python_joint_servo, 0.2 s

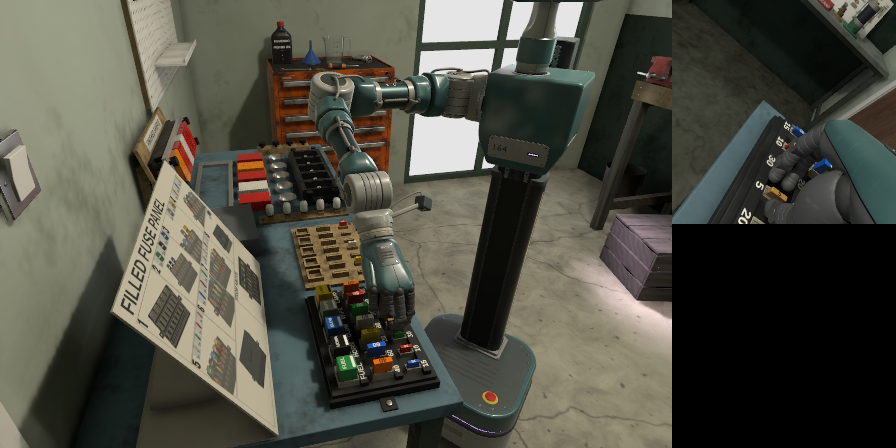R joints 96 35 -109 89 94 -33 1, 617 -14 48, 5 6 -100, 61 79 8, 14, tips 15 33 125, 24 62 126, 6 61 125, -10 40 64, -22 39 59. Torso joints 642. Camera 1115 226 556, -70 -51 -51, -59 81 0
arm.servo_j([1.668, 0.617, -1.908, 1.557, 1.640, -0.570, 0.010])
arm.gripper.move(0.014)
arm.move_thumb(0.015, 0.033, 0.125)
arm.move_index(0.024, 0.062, 0.126)
arm.move_middle(0.006, 0.061, 0.125)
arm.move_ring(-0.010, 0.040, 0.064)
arm.move_little(-0.022, 0.039, 0.059)
torso.move(0.642)

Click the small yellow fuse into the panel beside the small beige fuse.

arm.servo_j([1.685, 0.634, -1.900, 1.576, 1.646, -0.587, 0.011])
arm.move_middle(0.007, 0.061, 0.125)
arm.move_ring(-0.010, 0.040, 0.066)
